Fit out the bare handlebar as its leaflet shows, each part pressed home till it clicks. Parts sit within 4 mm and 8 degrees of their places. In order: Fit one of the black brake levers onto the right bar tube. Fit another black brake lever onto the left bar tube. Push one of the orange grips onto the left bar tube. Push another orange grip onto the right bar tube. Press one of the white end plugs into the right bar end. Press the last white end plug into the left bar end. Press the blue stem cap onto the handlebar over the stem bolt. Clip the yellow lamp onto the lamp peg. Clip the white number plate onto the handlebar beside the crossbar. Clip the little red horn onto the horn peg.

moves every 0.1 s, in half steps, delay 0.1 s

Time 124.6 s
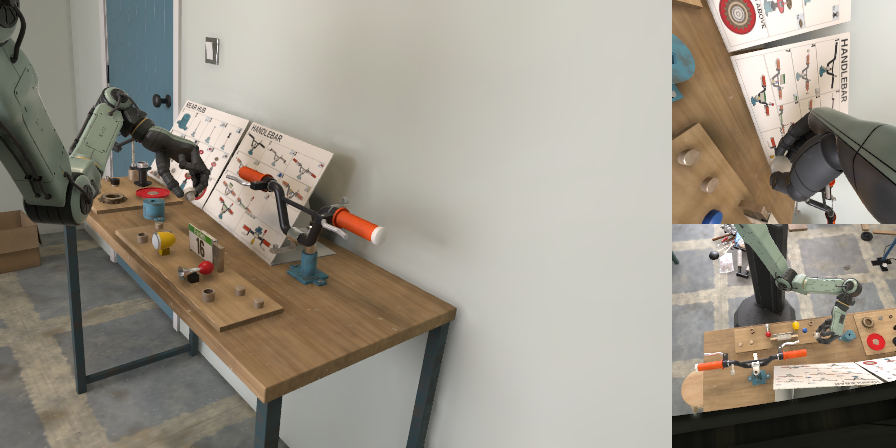C519 R416592553547572448575499566024t520533648i530575650m508577649r487552567e374580478

R546474526458496475500
R546474524457496477500
R547476522457496477500
R550476519458498475500
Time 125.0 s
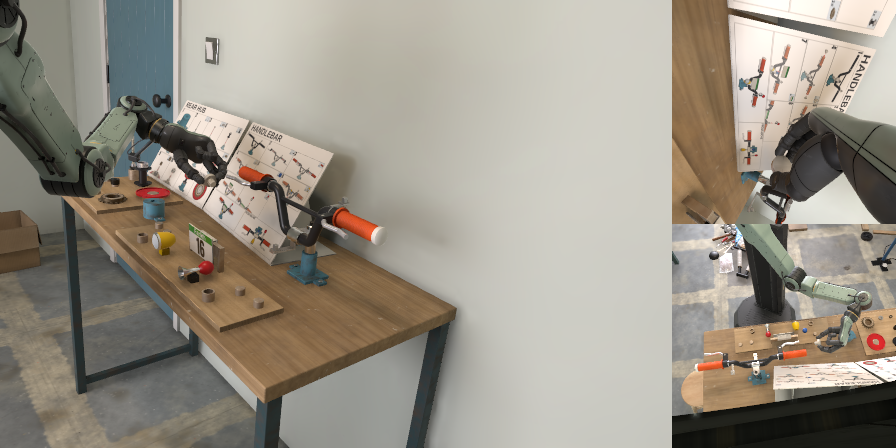C519 R427584558558541430574508567024t520533648i530575650m508577649r487552567e375570490

R550478515457498477500
R548480508461496479500
R543488493473496486500
R532494482488498493500
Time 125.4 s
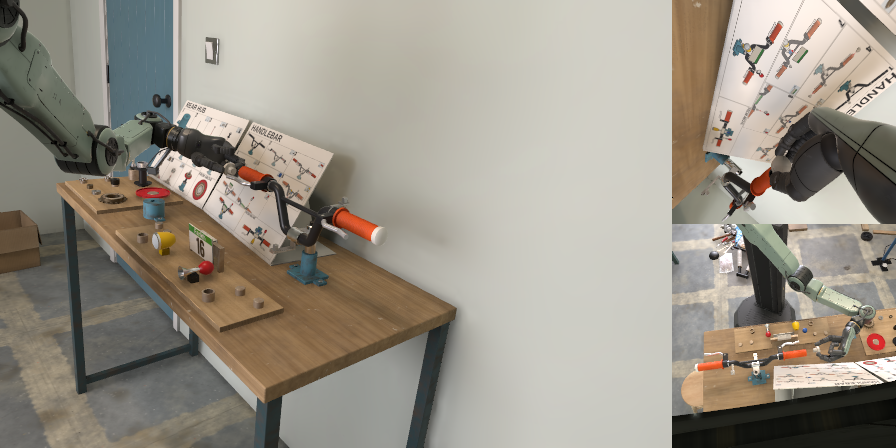C519 R438578560564507423575516564024t520533648i530575650m508577649r487552567e378560499

R520498482
R511500489498500499500
hold
R500500500
